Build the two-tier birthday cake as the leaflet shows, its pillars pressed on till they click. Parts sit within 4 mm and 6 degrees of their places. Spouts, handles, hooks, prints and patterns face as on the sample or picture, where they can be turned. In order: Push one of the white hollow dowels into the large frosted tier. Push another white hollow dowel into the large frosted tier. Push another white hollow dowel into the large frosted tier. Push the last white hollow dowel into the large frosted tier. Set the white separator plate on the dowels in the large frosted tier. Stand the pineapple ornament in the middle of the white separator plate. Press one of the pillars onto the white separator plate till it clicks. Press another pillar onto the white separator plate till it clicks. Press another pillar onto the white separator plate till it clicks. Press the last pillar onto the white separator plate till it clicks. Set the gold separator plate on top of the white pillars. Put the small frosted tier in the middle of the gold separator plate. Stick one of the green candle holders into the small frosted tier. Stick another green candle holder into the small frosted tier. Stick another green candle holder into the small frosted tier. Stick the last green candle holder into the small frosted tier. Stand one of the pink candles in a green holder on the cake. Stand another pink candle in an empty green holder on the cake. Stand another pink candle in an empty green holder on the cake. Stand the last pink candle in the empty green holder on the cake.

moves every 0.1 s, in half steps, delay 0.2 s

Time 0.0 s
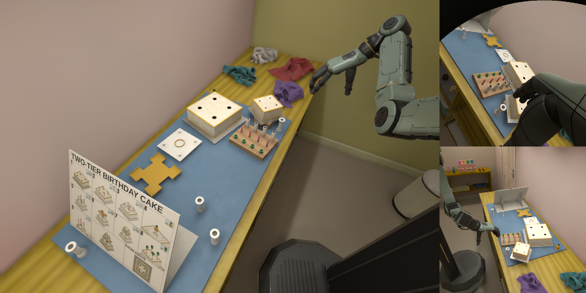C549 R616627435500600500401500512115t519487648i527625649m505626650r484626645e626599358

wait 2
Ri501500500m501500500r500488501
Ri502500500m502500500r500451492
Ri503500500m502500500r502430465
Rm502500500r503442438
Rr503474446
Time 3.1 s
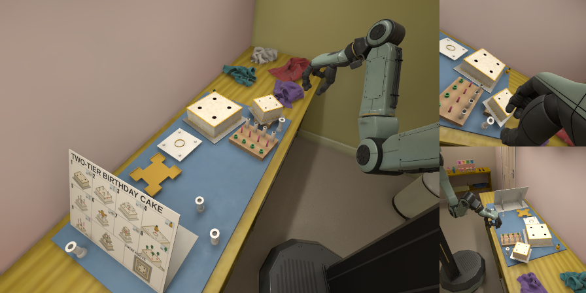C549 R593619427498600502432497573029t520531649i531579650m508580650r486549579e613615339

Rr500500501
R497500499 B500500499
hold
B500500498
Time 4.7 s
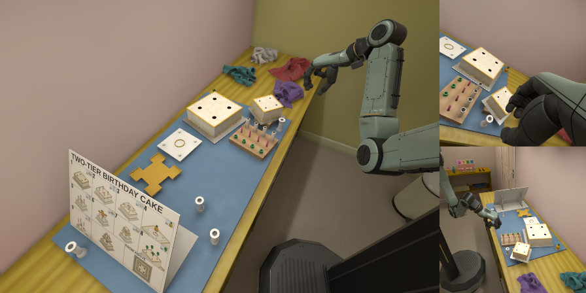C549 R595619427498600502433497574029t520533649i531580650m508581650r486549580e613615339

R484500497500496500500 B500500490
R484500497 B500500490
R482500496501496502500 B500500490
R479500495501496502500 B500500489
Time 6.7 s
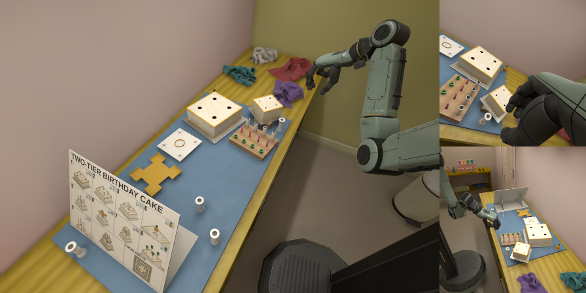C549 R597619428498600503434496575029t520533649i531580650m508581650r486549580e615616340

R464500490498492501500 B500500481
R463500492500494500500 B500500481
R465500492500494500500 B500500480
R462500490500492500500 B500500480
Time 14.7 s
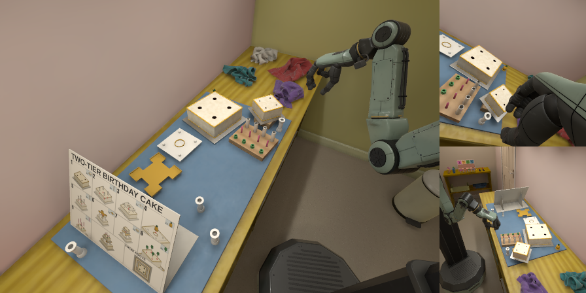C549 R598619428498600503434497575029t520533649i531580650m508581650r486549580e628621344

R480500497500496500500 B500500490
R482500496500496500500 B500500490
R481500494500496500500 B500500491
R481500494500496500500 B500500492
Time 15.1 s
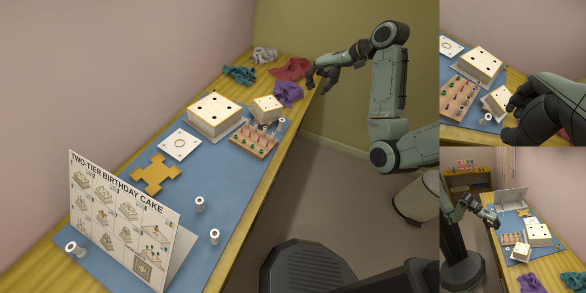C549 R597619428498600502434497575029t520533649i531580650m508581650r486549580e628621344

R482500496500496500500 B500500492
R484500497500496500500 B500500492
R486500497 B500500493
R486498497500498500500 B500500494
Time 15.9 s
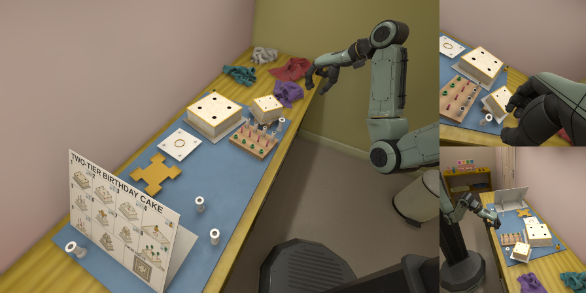C549 R596619427498600502433497574029t520533649i531580650m508581650r486549580e628620344

R490500497501498502500 B500500497
R493500498 B500500497
R496500499500498500500
R496500499 B500500499
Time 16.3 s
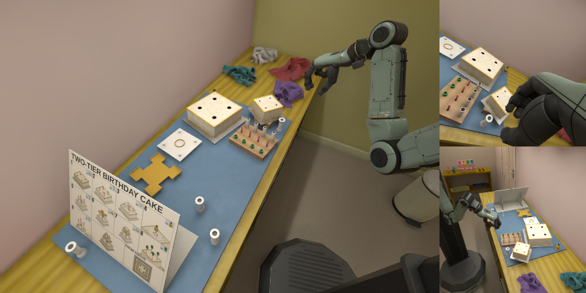C549 R595619427497600502433496574029t520533649i531580650m508581650r486549580e628621344

R495500498
R495500498
hold
R498500501500498500500
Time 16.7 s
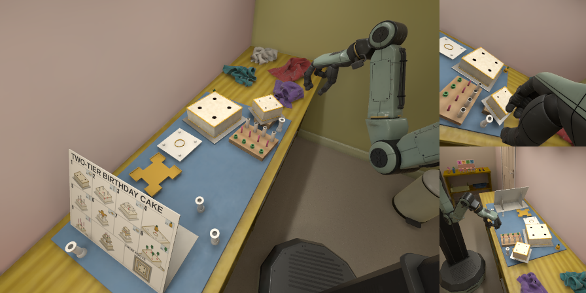C549 R595619427498600502433497574029t520533649i531580650m508581650r486549580e628621344

hold
hold
hold
B503500500
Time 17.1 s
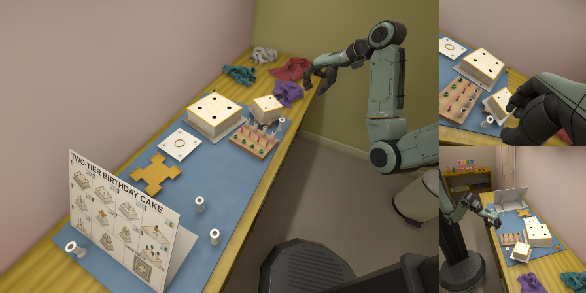C549 R595619427498600502432497573029t520533649i531580650m508581650r486549580e628620344

B510500500
B521500500
B532500500
B542500500
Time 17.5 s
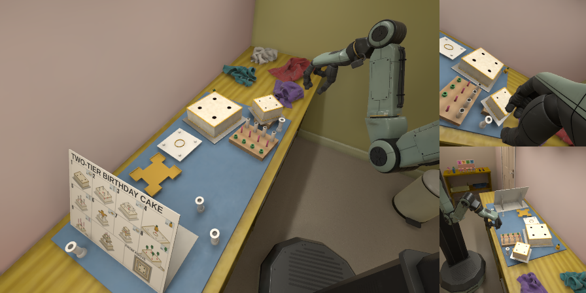C549 R595618429498600503432496573029t520533649i531580650m508581650r486549580e628620346

B549500500
B554500500
B556500500
B556500500
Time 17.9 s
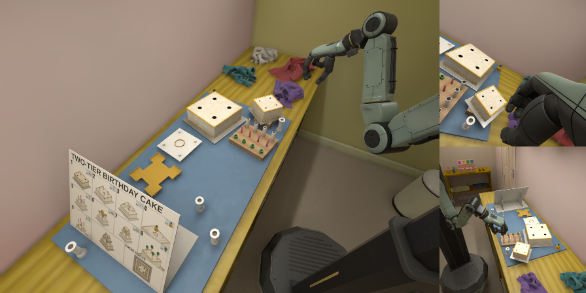C549 R599619449498600502432497573029t520533649i531580650m508581650r486549580e632621363

B554500500
B550500500
B543500500
B535500500
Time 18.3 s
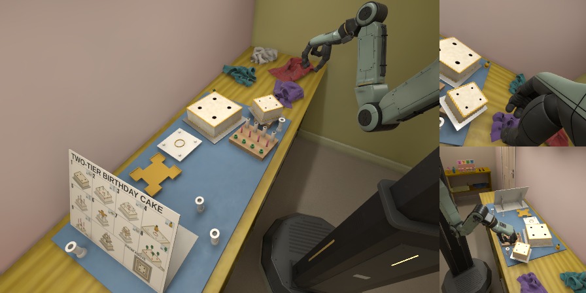C549 R605619473498600502432497573029t520533649i531580650m508581650r486549580e637620387

B525500500
B513500500
B504500502
B500500509
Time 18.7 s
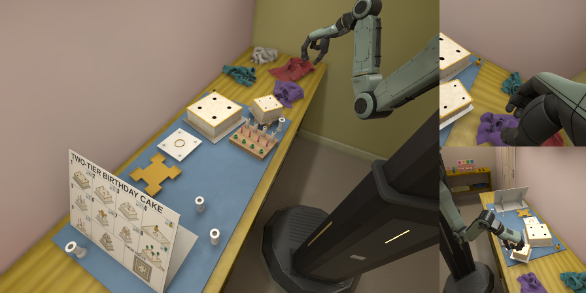C549 R608619487497600502432497573029t520533649i531580650m508581650r486549580e641620403

B499500519
B500500529
R497502503 B500500538
B500500546
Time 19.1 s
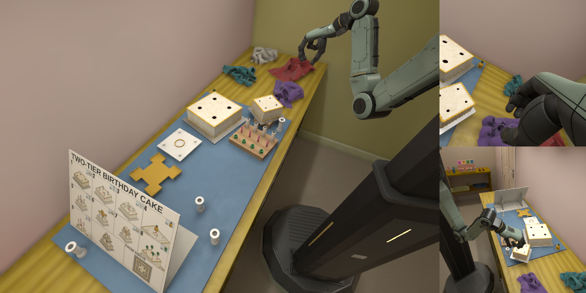C549 R602619484497600502429497571029t520533649i531580650m508581650r486549580e639620403

B500500553
R499498496 B500500558
B500500561
B500500562
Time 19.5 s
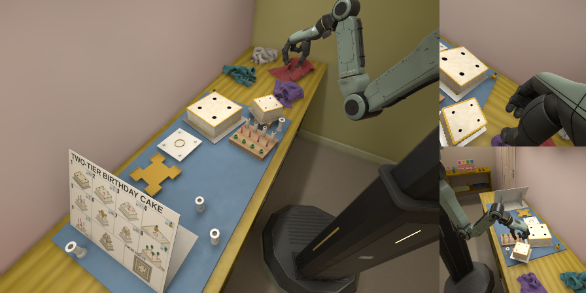C549 R582619478497600502420497559029t520533649i531580650m508581650r486549580e631620403

B500500563
B500500561
B500500557
B500500552
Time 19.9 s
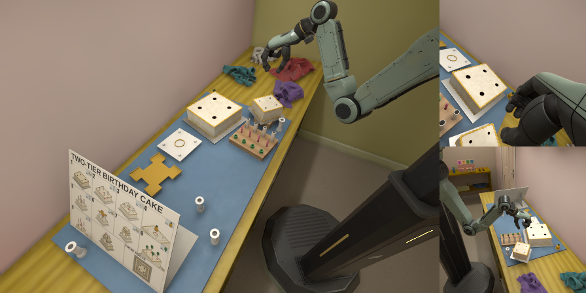C549 R557619464497600501410497543029t520533649i531580650m508581650r486549580e621620400

B500500545
B500500536
B500500527
R503500501 B500500518
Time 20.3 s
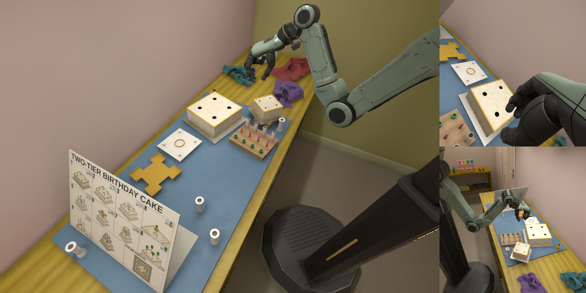C549 R541619449497600501404497529029t520533649i531580650m508581650r486549580e612620396

hold
R503500501
hold
hold
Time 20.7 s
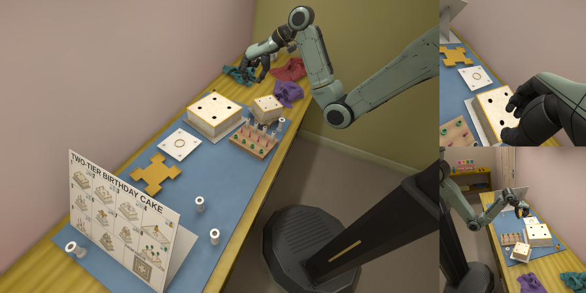C549 R536619445497600501403497524029t520533649i531580650m508581650r486549580e610620394

hold
hold
R500502500
R500510500e500510500
R500522500e500524500
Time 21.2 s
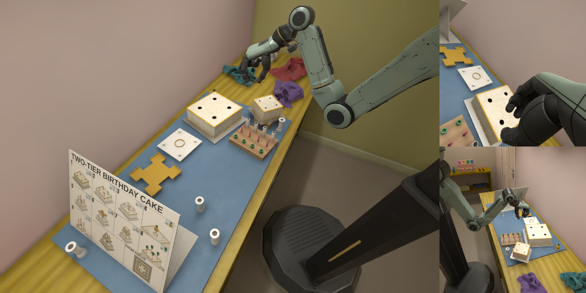C549 R537619445497600501403497525029t520533649i531580650m508581650r486549580e610621394

R500536500e500536500
R500546500e501542497
R500550500e505544496
R500548500e503542497
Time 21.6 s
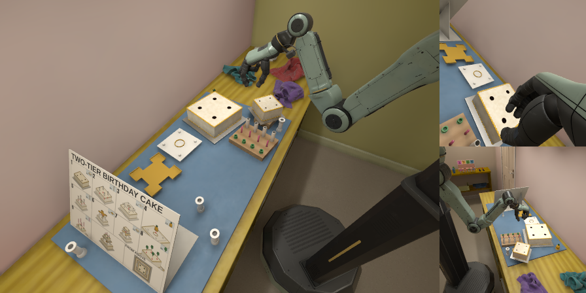C549 R537625445497600501403497525029t520533649i531580650m508581650r486549580e610625394

R500542500e502542499
R500540500e500540500
R500536500e499538503
R500536500e498540501
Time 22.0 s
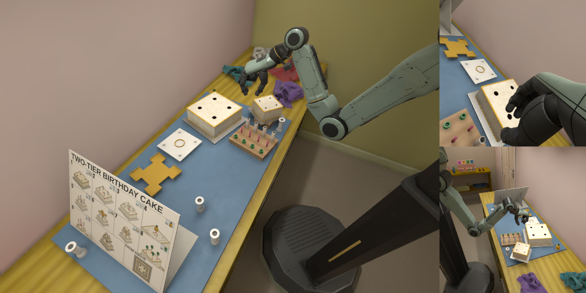C549 R537636445497600501403497525029t520533649i531580650m508581650r486549580e611635393

R500538500e500540500
R500540500e500540500
R500540500e500540500
R500540500e500540500
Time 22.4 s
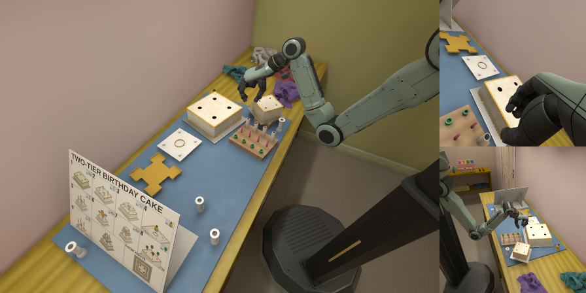C549 R537644445497600501403497525029t520533649i531580650m508581650r486549580e610644393

R500538500e500540500
R502538499e500540500
R502536499e499540503
R500528500e494538507
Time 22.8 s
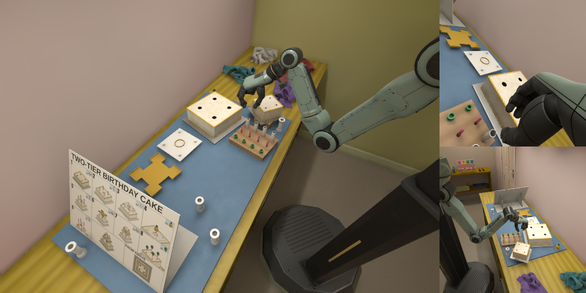C549 R537653445497600501403497525029t520533649i531580650m508581650r486549580e610652393

R498514501e494524507
R500504500
hold
hold
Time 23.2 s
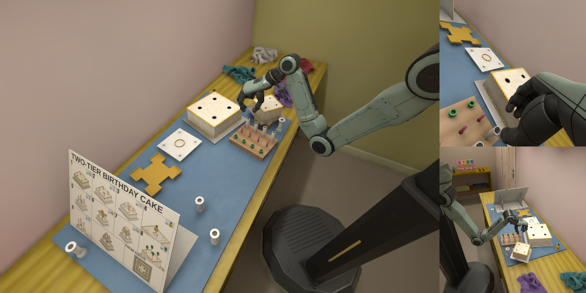C549 R536658445497600501403497525029t520533649i531580650m508581650r486549580e610660394

R500502500
hold
R500504500500498500500
R500510500500496500500
R501522502500492500500
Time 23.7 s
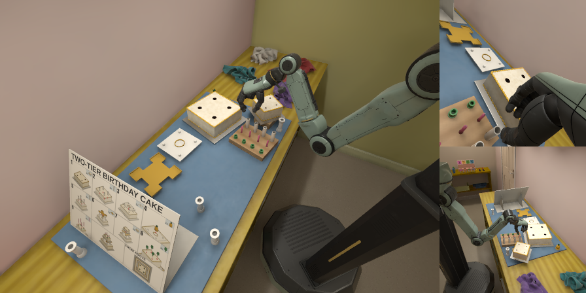C549 R537658445497600501403497525029t520533649i531580650m508581650r486549580e610660394

R503540503500490500500
R503544503500490500500
R501530502
R500516500500498500500
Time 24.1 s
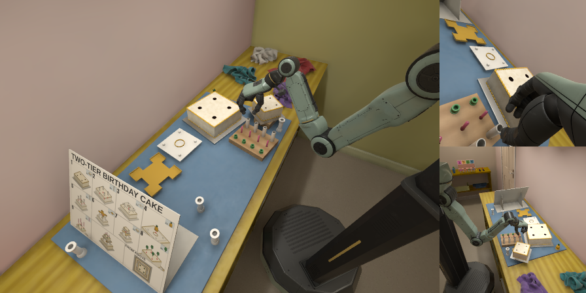C549 R537663446497600500402497519029t520533649i531580650m508581650r486549580e611661393

hold
R500502500
hold
hold
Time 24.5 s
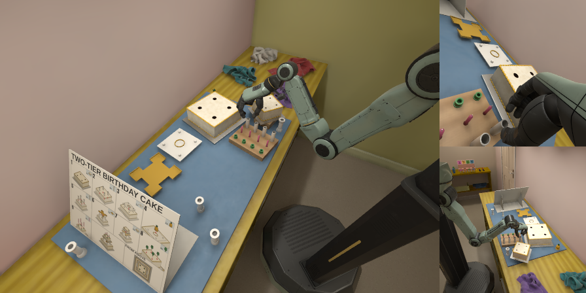C549 R537668446497600500401497517029t520533649i531580650m508581650r486549580e613661391

R499510498
R499520498
R500526500
R500524500503498501500
R502518499
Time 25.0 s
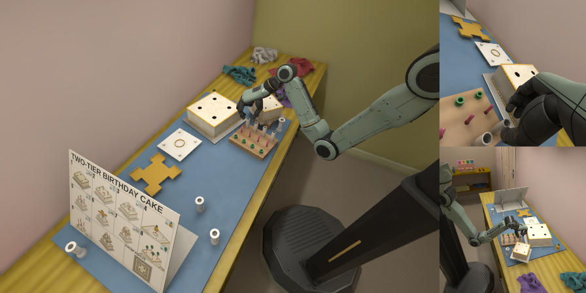C549 R537670446497600500401497517029t520533649i531580650m508581650r486549580e614662390

R500512500500500500500
hold
R500502500
hold
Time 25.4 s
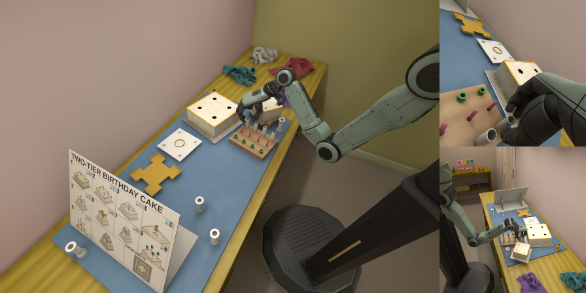C549 R537674446497600501401497516029t520533649i531580650m508581650r486549580e615663388

hold
Rt500501500i500498500m500499500
Rt500505500i500495500m500495500
Ri500495500
Rt500504500i500495500m500495500
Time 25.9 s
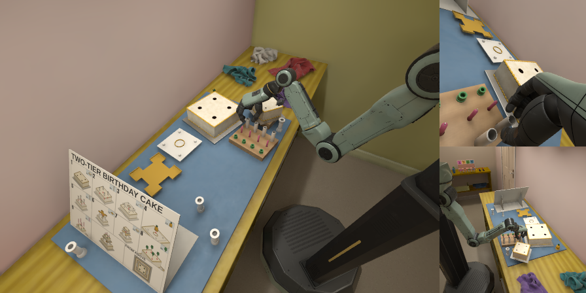C549 R537674446497600501401497516028t520533649i531579650m508580650r486549580e615663388

Rt500504500i500495500m500495500
Ri500495500m500495500
Rt500504500i500495500m500495500
Rt500504500i500494500m500495500
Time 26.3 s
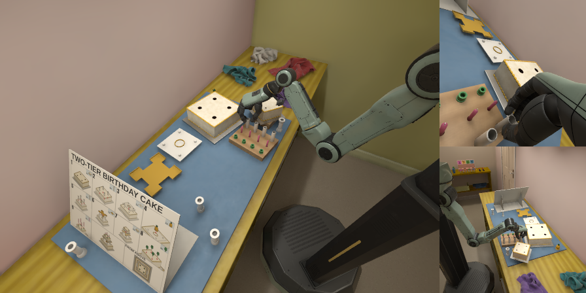C549 R537674446497600501401497516015t520539649i531573650m508573650r486549580e615663388

Rt500501500i500499500m500499500
Rt501511496i499495497m500496497r500500498
Rt502523492i498490496m500491495r500500496
Rt503530488i497486494m499487493
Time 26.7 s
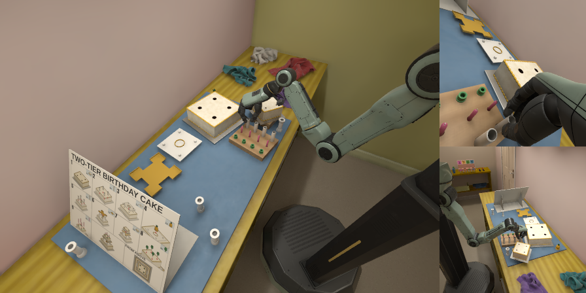C549 R537674446497600501401497516011t520539649i531570651m508570650r486549580e615663388

R500496500t502528489r500500496
R500482500i497485494m499486494r500500497
R500466500r500500497
R500464500r500501497
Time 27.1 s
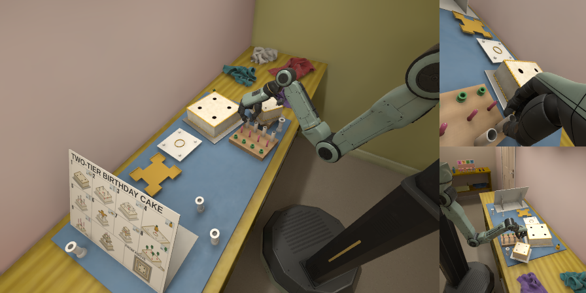C549 R537674446497600501401497516007t520543648i531569650m507569649r486549576e615663388

R497466497
R486462492501502502500r500501497
R474454488502502506500
R457442494502504506500r500501497
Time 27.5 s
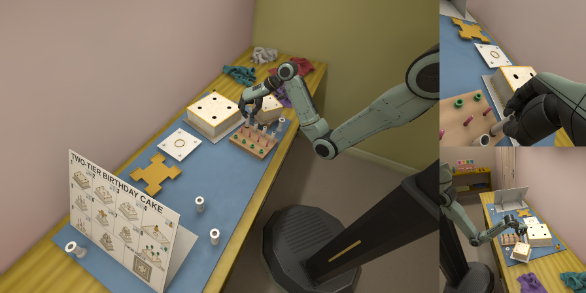C549 R537667445497600501401497516007t520543648i532569650m508569649r486550572e613661391

R438430506504506505500
R422434520504506505500
R414446532501506504500
R409462542501506502500
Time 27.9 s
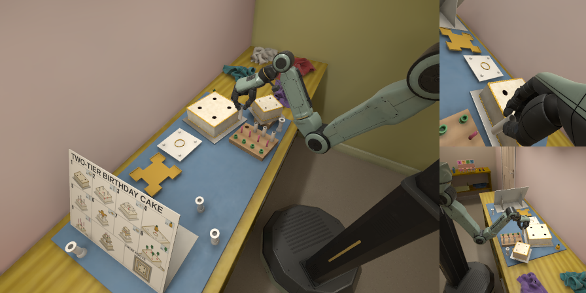C549 R525652445492600504402492520007t520543648i532569650m508569649r486551568e605658396

R404474546501508502500
R400486547501508502500
R399498545500508500500
R403508542499508498500
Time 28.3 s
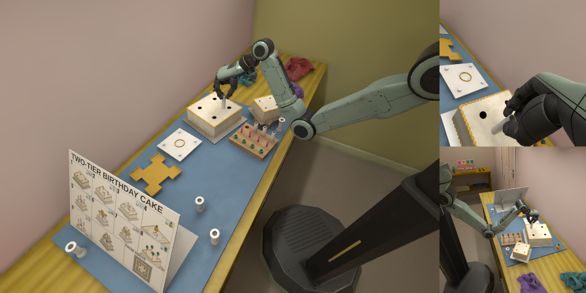C549 R504644454492600504403491525007t520543648i532569650m508569649r486551568e589648405

R406514539499508498500
R424518530499508498500
R441518519499506498500
R464514511499504498500
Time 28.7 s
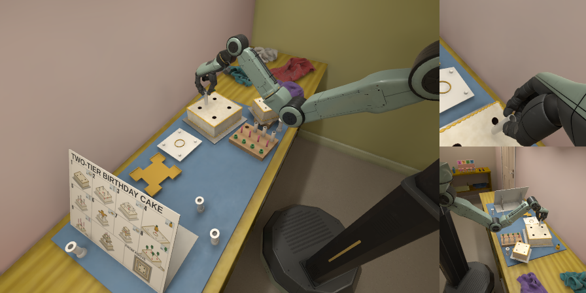C549 R483646463495600502405495530007t520543648i532569650m508569649r486551568e576635411

R481510507500504500500
R492506503
R498502501
hold
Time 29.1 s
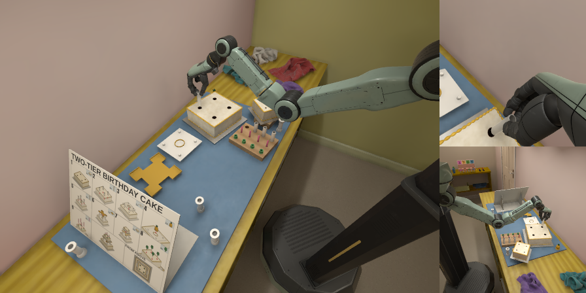C549 R476649465497600501406497533007t520543648i532569650m508569649r486551568e570629412

hold
R503514501501500502500
R504526501
R502526499501500502500
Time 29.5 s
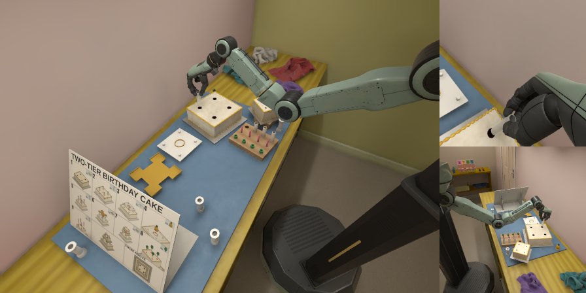C549 R476649465497600502406496533007t520543648i532569650m508569649r486551568e570629412

R500522500
R500526500
R500530500
R502528499
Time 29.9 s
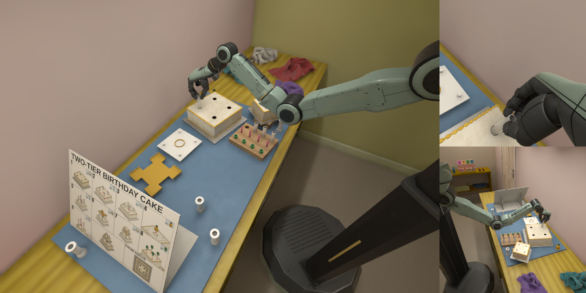C549 R476655465496600502406495533007t520543648i532569650m508569649r486551568e572632411

R500522500
R500512500
hold
hold
